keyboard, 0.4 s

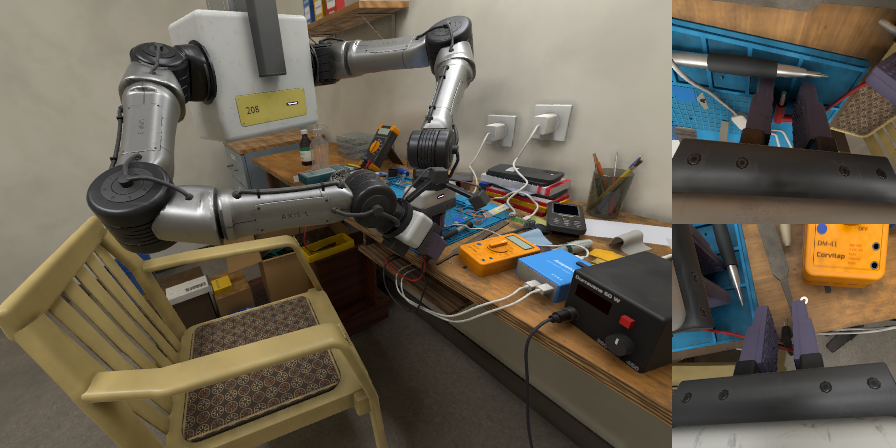R 148 297 496, 66 71 24, 44 -10 -89, 17. L 166 310 580, 0 100 0, -85 0 -52, 21. Base. Camera 331, -4 43 90, 100 10 0

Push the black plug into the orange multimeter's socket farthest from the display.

R> d1 f3 L> f3
